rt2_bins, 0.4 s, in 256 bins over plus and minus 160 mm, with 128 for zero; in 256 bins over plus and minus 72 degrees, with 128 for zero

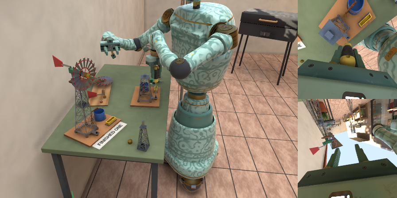R 538 -114 307, 25 97 -7, -97 25 0, 46. L 329 6 175, 0 1 -100, -100 -2 0, 33. Base. Camera 939 1034 729, -41 -75 -51, -88 48 0

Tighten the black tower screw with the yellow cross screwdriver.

0 128 128 128 128 128 128 147 129 129 134 128 127 167 202 128 128 128
